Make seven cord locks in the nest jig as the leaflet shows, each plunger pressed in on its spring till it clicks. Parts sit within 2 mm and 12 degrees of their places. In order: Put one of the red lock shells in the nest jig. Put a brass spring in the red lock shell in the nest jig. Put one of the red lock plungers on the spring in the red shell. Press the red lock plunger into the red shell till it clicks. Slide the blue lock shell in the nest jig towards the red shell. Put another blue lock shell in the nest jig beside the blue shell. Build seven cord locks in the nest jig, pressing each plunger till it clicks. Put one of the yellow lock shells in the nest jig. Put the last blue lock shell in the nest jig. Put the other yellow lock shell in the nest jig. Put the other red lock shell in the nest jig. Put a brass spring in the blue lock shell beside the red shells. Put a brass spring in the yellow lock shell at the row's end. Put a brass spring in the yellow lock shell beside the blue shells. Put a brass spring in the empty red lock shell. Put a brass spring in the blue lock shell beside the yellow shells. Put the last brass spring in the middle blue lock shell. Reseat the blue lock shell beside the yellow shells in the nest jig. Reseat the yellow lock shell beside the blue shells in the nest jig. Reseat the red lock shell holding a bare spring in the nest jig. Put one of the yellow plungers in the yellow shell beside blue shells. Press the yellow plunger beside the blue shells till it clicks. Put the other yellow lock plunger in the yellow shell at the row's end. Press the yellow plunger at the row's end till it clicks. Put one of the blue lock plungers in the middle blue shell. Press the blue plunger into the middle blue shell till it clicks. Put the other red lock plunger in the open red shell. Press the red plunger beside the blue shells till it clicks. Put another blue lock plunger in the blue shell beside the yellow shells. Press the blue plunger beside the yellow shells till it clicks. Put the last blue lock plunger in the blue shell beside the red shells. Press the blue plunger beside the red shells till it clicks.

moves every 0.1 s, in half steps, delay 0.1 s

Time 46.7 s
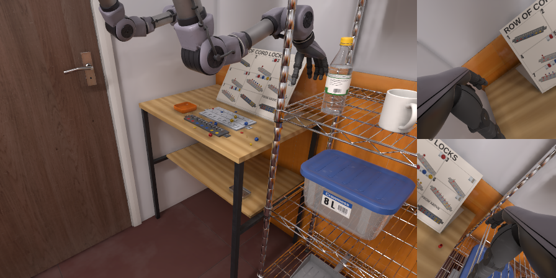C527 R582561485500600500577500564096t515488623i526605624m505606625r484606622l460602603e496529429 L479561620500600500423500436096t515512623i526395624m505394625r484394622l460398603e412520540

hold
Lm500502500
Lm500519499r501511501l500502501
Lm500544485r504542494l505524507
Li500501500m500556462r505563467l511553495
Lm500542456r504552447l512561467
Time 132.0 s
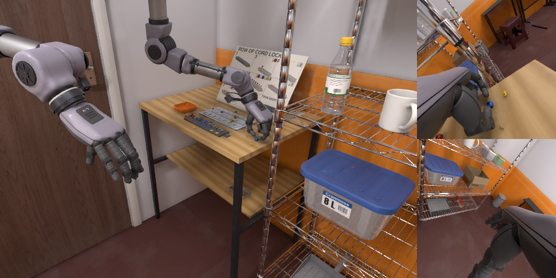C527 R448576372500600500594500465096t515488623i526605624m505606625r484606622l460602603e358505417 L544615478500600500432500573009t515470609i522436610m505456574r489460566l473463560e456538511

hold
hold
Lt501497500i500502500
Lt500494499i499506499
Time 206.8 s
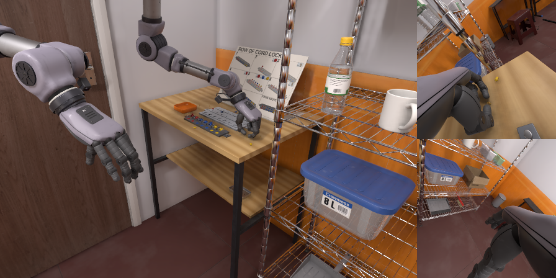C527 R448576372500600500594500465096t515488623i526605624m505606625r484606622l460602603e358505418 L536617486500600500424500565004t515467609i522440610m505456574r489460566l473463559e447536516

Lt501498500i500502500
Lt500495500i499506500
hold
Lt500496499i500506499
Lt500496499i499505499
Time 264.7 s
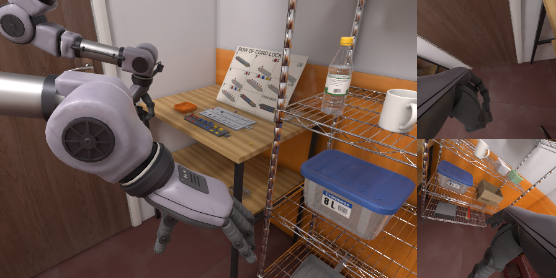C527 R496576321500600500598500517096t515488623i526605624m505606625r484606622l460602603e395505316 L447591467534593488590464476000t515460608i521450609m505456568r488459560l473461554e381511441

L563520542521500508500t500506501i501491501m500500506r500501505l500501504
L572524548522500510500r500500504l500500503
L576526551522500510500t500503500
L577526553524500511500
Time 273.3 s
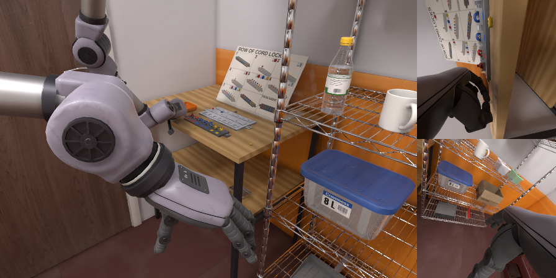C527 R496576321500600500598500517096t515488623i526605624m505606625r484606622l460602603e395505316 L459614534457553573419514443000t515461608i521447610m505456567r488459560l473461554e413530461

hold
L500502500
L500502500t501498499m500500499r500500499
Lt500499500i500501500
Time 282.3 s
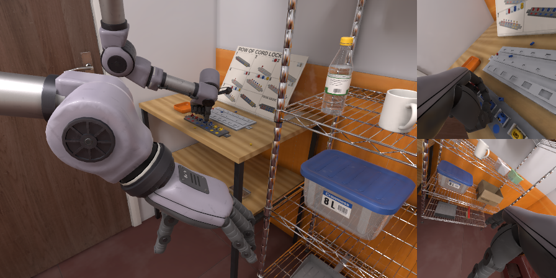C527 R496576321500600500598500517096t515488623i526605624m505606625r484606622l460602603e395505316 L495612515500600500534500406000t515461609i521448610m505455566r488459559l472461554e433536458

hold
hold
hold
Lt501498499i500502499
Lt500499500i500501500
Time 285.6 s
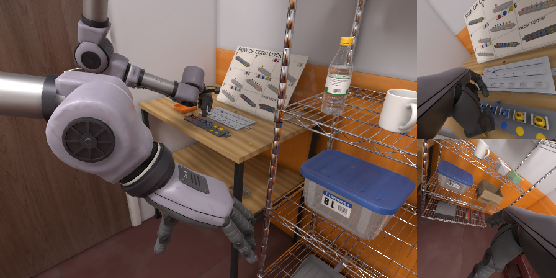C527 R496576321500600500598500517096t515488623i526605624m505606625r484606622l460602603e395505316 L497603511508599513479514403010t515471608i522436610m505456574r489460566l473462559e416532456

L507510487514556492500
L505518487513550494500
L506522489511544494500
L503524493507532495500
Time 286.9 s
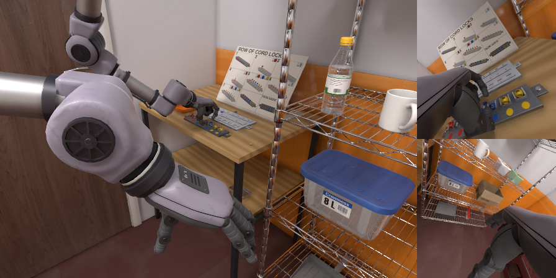C527 R496576321500600500598500517096t515488623i526605624m505606625r484606622l460602603e395505316 L500610508521596518437527428010t515471608i522436610m505456574r489460566l473462559e409528461

L504514503
L502514500
L500512502
L502508502
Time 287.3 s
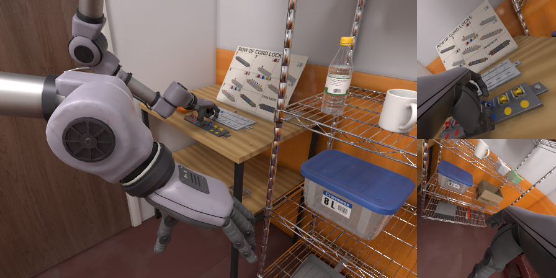C527 R496576321500600500598500517096t515488623i526605624m505606625r484606622l460602603e395505316 L500612508521596518437527427010t515471608i522436610m505456574r489460566l473462559e411529461

L502504502
L502502500
hold
hold
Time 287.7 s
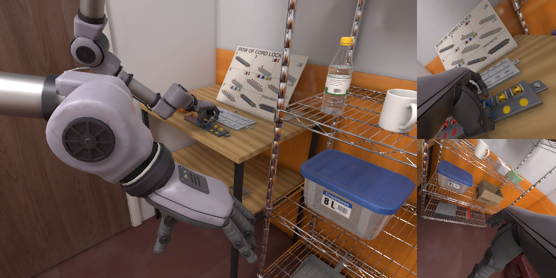C527 R496576321500600500598500517096t515488623i526605624m505606625r484606622l460602603e395505316 L500614508521596518437527428010t515471608i522436610m505456574r489460566l473462559e412529461

Lt501498500i500502500
Lt501494500i500505500
hold
Li500505500
Li500505500
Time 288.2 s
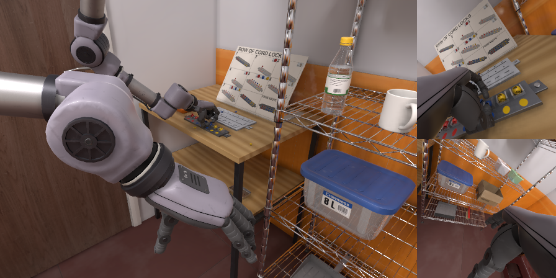C527 R496576321500600500598500517096t515488623i526605624m505606625r484606622l460602603e395505316 L500613508521596518437527427002t516466608i522441610m505456574r489460566l473462559e412529461

Li500505500
Lt499498500i499505500
Lt499497501i499505500
Lt500500499i500501499
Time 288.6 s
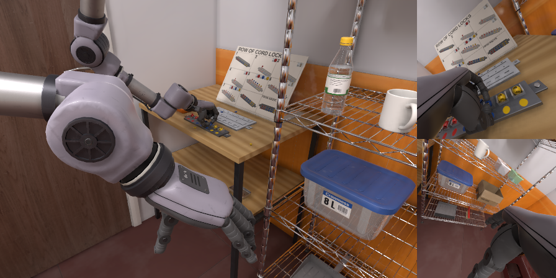C527 R496576321500600500598500517096t515488623i526605624m505606625r484606622l460602603e395505316 L501613508521596518437527427000t515465608i521446610m505456574r489460566l473462559e412529461

Lt501498498i500503497m500500498r500500498l500500498
Lm500500497r500500497
Lt501496499i500504499m500500497l500500497
Lt500497500m500500497r500500497
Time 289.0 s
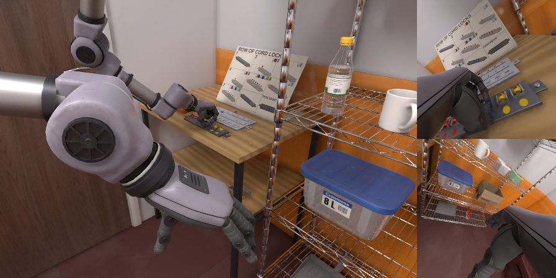C527 R496576321500600500598500517096t515488623i526605624m505606625r484606622l460602603e395505316 L500613509521596518437527427000t516464607i521447608m505456572r489460564l473462558e412529461

Lm500500497r500500497l500500498
Li500502499m500500497l500500498
Lm500500497r500499498l500499498
L500500500498500502500r500499498
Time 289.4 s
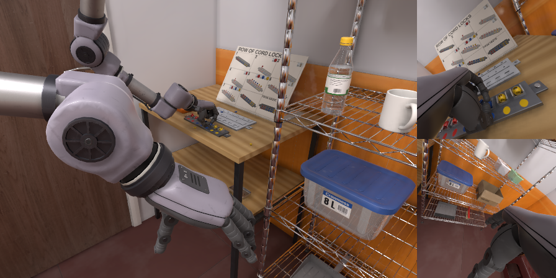C527 R496576321500600500598500517096t515488623i526605624m505606625r484606622l460602603e395505316 L501613509521596518437527427000t516463607i521448609m505456568r489460561l473462555e411529461

L502498502495500507500i500503498l500499499
L503496505489500514500t500498499
L503496505486500520500i500503499
L504498503481500523500t501497499
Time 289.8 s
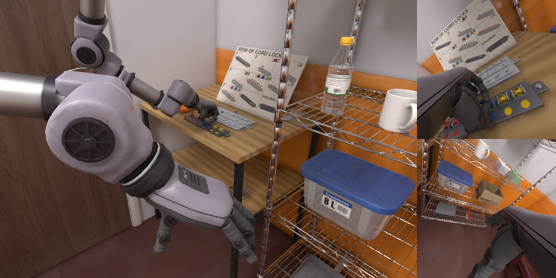C527 R496576321500600500598500517096t515488623i526605624m505606625r484606622l460602603e395505316 L501613509514598512435519426000t515463608i521449608m505456567r488459559l473461554e412530461

L504500503479500525500
L506502503478500528500
L504502503476500530500
L506502503474500532500
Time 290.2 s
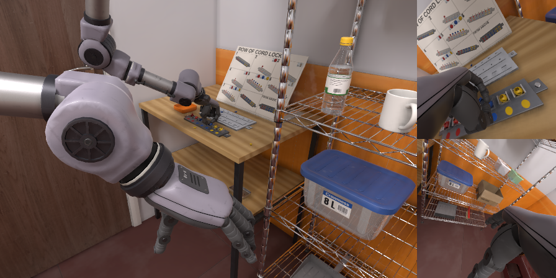C527 R496576321500600500598500517096t515488623i526605624m505606625r484606622l460602603e395505316 L501613509496600498434496425000t515463608i521450609m505456567r488459559l473461554e416531462

L506500503474502532500
L506500501479502527500
L504502501484500519500
L502504500492498513500
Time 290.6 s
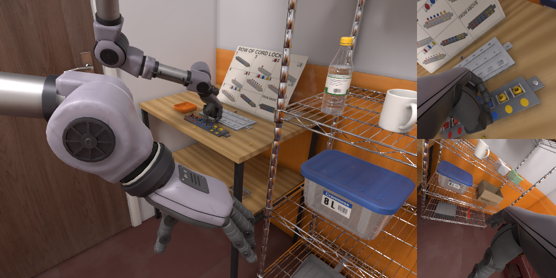C527 R496576321500600500598500517096t515488623i526605624m505606625r484606622l460602603e395505316 L501613509477596481436471429000t515463608i521450609m505456567r488459559l473461554e425531468

hold
hold
L500502500497500504500
L502502502495500507500
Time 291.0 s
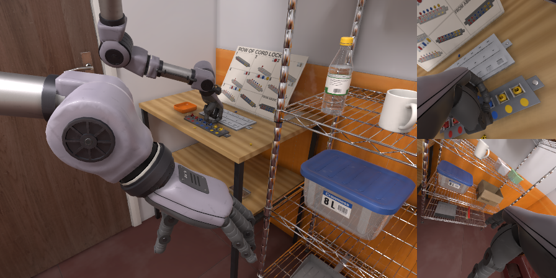C527 R496576321500600500598500517096t515488623i526605624m505606625r484606622l460602603e395505316 L501613509473594479438466429000t515463608i521450608m505456567r488459559l473461554e428531469

L504502503492500509500i500501500
L504502503492500509500m500500501r500500501
L503502505492500511500l500500501
L505502505492500513500
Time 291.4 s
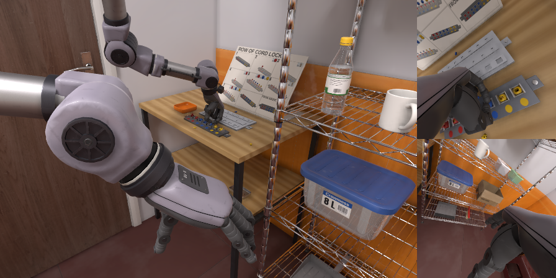C527 R496576321500600500598500517096t515488623i526605624m505606625r484606622l460602603e395505316 L501613509467591474440459431000t515464608i521450608m505456567r488459559l473461554e432531471

L505502505492500511500m500500501r500500501
L506502503495500507500t501497499
Lt501496499m500500501
L502504502500500502500
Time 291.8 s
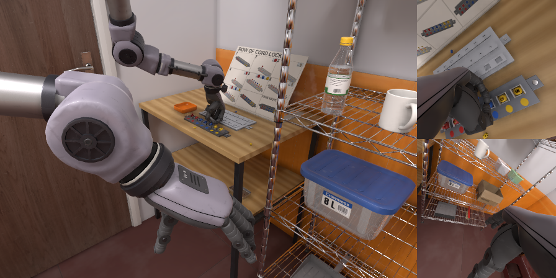C527 R496576321500600500598500517096t515488623i526605624m505606625r484606622l460602603e395505316 L501613509462587469443451434000t515465608i521451608m505456568r488459560l473461555e437531472

Lr500500501
L502502502500498500500
hold
Ll500501501
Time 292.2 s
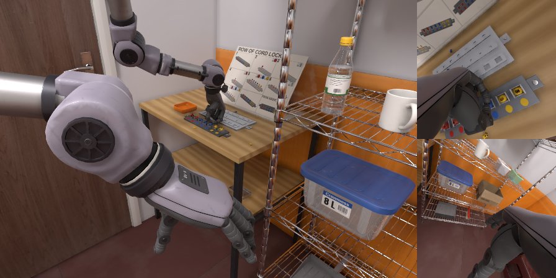C527 R496576321500600500598500517096t515488623i526605624m505606625r484606622l460602603e395505316 L501614509461587468444451434000t515466609i521451608m505456568r488459561l473461555e438531472

L502500500500500500500
hold
hold
hold
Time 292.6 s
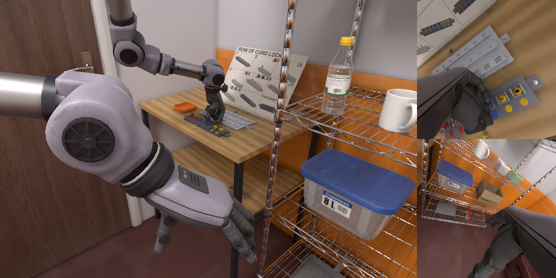C527 R496576321500600500598500517096t515488623i526605624m505606625r484606622l460602603e395505316 L501613509461586468444450434000t514465609i521451608m505456568r488459561l473462556e438531473

hold
hold
hold
hold
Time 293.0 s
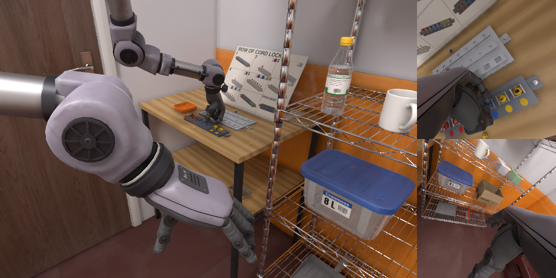C527 R496576321500600500598500517096t515488623i526605624m505606625r484606622l460602603e395505316 L501613509461586468444450434000t514465609i521451608m505456568r488459561l473462556e438531473

hold
hold
hold
hold
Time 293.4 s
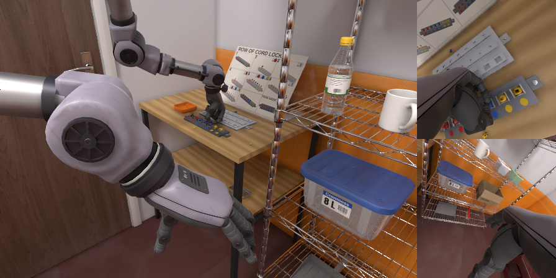C527 R496576321500600500598500517096t515488623i526605624m505606625r484606622l460602603e395505316 L501613509461586468444450434000t514465609i521451608m505456568r488459561l473462556e438531473

hold
hold
hold
hold
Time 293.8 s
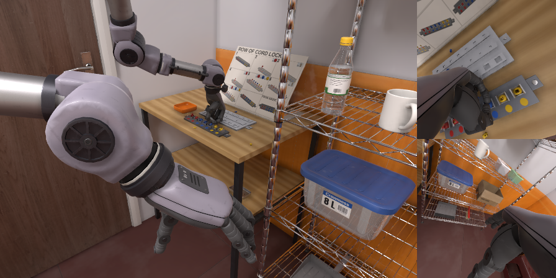C527 R496576321500600500598500517096t515488623i526605624m505606625r484606622l460602603e395505316 L501613509461586468444450434000t514465609i521451608m505456568r488459561l473462556e438531473

hold
hold
hold
hold
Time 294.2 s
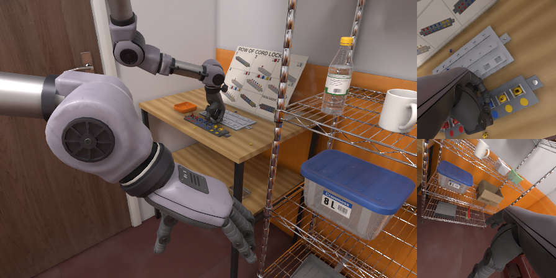C527 R496576321500600500598500517096t515488623i526605624m505606625r484606622l460602603e395505316 L501613509461586468444450434000t514465609i521451608m505456568r488459561l473462556e438531473

hold
hold
L502498500
L502494500502500498500t501495498
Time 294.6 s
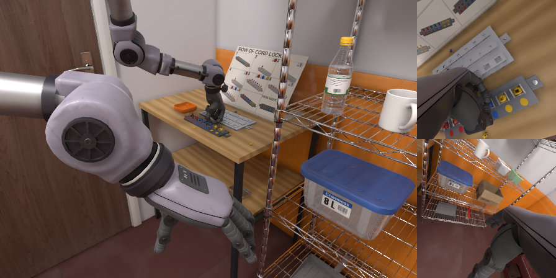C527 R496576321500600500598500517096t515488623i526605624m505606625r484606622l460602603e395505316 L501613509461586468444450434000t514465609i521451608m505456568r488459561l473462556e438531473

L500488500505500493500t501498499i500497500m500500501
L498484500510500488500t501504500i501491500m500500504r500501503l500500502
L494484499516498481500t501508501i501487501m500500505r500501504l500500504
L494486497521498477500t500508500i501489501m500500505r500501504
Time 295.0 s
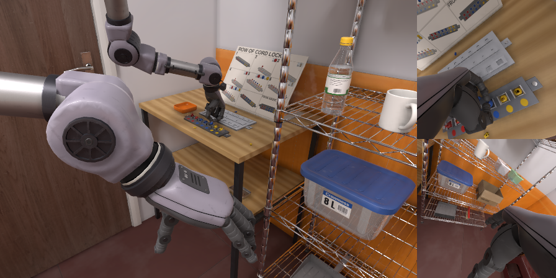C527 R496576321500600500599500517096t515488623i526605624m505606625r484606622l460602603e395505316 L501611509467590473441457432000t515465608i522445609m505456571r489459563l473462557e434531473

L494488497521500475500t500505500
L496490497519500477500m500500501
L496492499514500482500
L498496498511500486500
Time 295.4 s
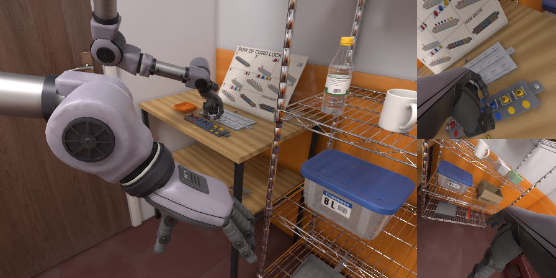C527 R496576321500600500598500517096t515488623i526605624m505606625r484606622l460602603e395505316 L501608509482597486436477427010t515471608i522436610m505456575r489460566l473462559e422530470

hold
hold
L500500500
hold
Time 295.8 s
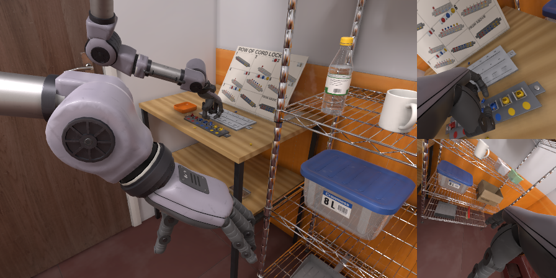C527 R496575321500600500598500517096t515488623i526605624m505606625r484606622l460602603e395505316 L501608509487599489435483426010t515471608i522436610m505456574r489460566l473462560e419530468

L498498500500498500500t500497500i500502500
L500490500502490498500i500502499
L500482500504478499500t501495499i500503499m500500497r500500498l500500498
L498482498506464499500t500500499i500501500m500500499r500500501l500501500
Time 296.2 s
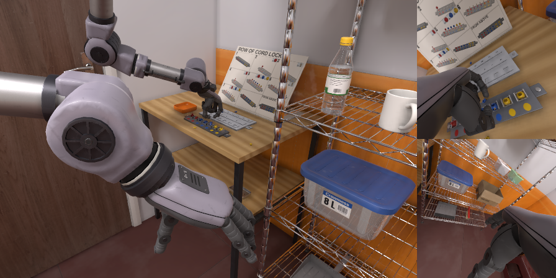C527 R496576321500600500598500517096t515488623i526605624m505606625r484606622l460602603e395505316 L501607509488599490438484423007t516469608i522438609m505456574r489460566l473462559e419529468

L498486500507454497500t500498499i500502499m500500499r500500499l500500499
L498490500507448497500i500502499m500500497r500500497l500500498
L496494497509444498500t500501501i500500501m500500501r500500501l500500501
L498498498509444498500m500500502r500500502
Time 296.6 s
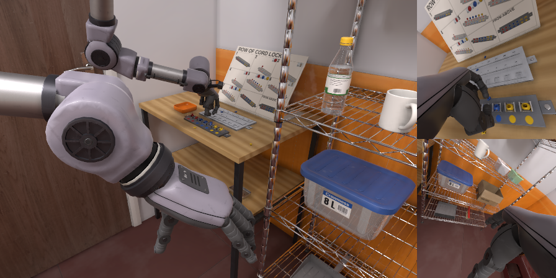C527 R496576321500600500598500517096t515488623i526605624m505606625r484606622l460602603e395505316 L500604509493599491467489406004t516467607i522440608m505456571r489460564l473462558e420532463

L498500498509444498500
L498504500508444500500i500499500
L498506498508444500500
L499510496509448498500
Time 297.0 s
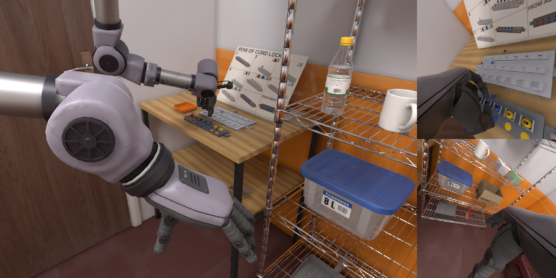C527 R496576321500600500598500517096t515488623i526605624m505606625r484606622l460602603e395505316 L500604509498600495507495400006t516469608i522439610m505456574r489460566l473463560e427535457

L498514498509454498500
L498518500506466499500
L500520498504476501500
L500516500502486500500
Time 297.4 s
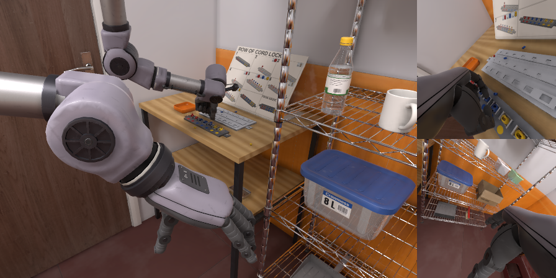C527 R496576321500600500599500517096t515488623i526605624m505606625r484606622l460602603e395505316 L500607508500600500536500407006t516469608i522438610m505456574r489460566l473463560e436537454

L498510500
hold
hold
hold
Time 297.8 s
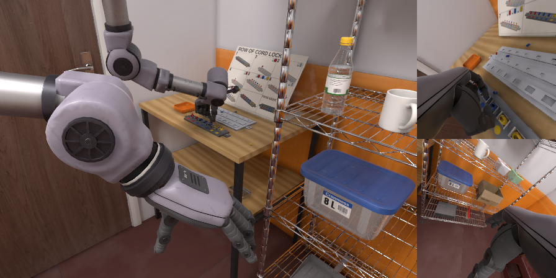C527 R496576321500600500598500517096t515488623i526605624m505606625r484606622l460602603e395505316 L500609508500600500540500408006t516469608i522438610m505456574r489460566l473463560e438537453

L502506498
L500514498
L500516498
L500516500
L500512500
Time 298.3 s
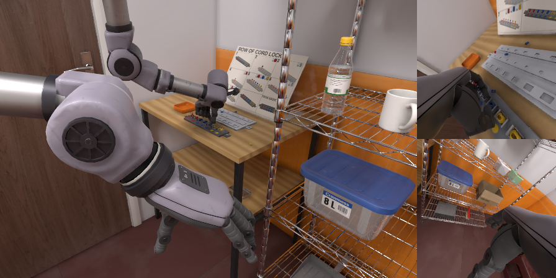C527 R496576321500600500598500517096t515488623i526605624m505606625r484606622l460602603e395505316 L500612508500600500540500408006t516469608i522438610m505456574r489460566l473463560e439537453

L500510500
L500508500
hold
L500502500
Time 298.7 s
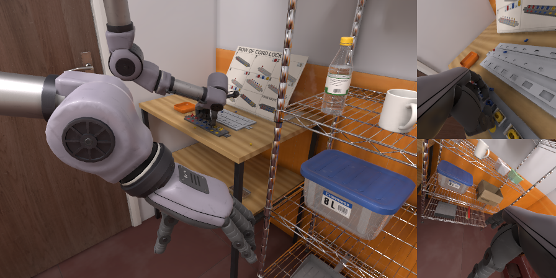C527 R496576321500600500598500517096t515488623i526605624m505606625r484606622l460602603e395505316 L500614508500600500540500408006t516469608i522438610m505456574r489460566l473463560e440538453

Lt500498500i500502500
Lt500495500i500505500
hold
Lt500496500i500505500
Lt500501499i500501499
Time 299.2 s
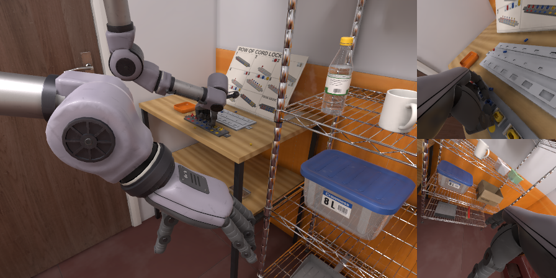C527 R496576321500600500598500517096t515488623i526605624m505606625r484606622l460602603e395505316 L500614508500600500540500408002t516466609i522442610m505456574r489460566l473463560e440538453

Lt501498498i500503498m500500498r500500498l500500498
L500502500m500500497r500500497
Lt501496499i500503499m500500497l500500497
Lt500496499m500500497r500500497
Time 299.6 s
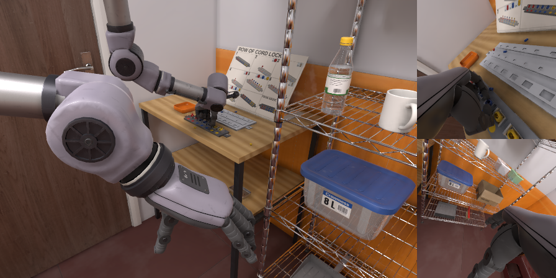C527 R496576321500600500598500517096t515488623i526605624m505606625r484606622l460602603e395505316 L500614508500600500540500408002t516467608i522443609m505456573r489460565l473463558e440538453

Lm500500497r500500497l500500498
Lm500500497l500500498
Lm500500497r500499497
L500500500
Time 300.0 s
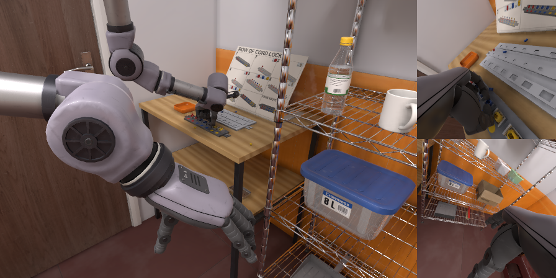C527 R496576321500600500598500517096t515488623i526605624m505606625r484606622l460602603e395505316 L500614508500600500540500408002t515466608i522443609m505456568r489460561l473463555e440538453

L500498500m500500498l500499499
L500494500
L500490500
L500484500i500503499l500499499
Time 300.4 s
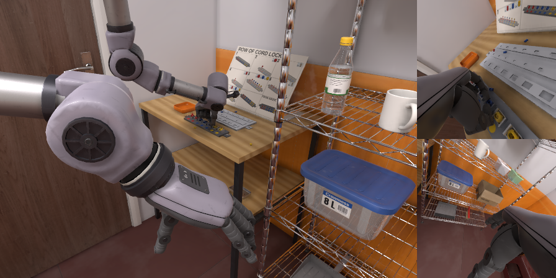C527 R496576321500600500598500517096t515488623i526605624m505606625r484606622l460602603e395505316 L500613508500600500540500408000t516464608i522445609m505456566r488459559l473462554e440538453

L500480500i500502499
L500482500t500501501i500500501m500500508r500501507l500501505
Lt500498501i500502501
L500496500t500497501i500503501
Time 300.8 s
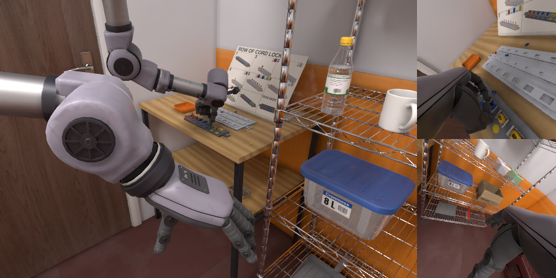C527 R496576321500600500598500517096t515488623i526605624m505606625r484606622l460602603e395505316 L500609508500600500540500408000t516463608i521446609m505457570r489460563l473462556e438537453

Lt500496500i500504500l500500502
L500500500t500496500
L500500500t500499500i500501500
L500492500500502500500t500498499i500502499m500500498r500500498l500500498
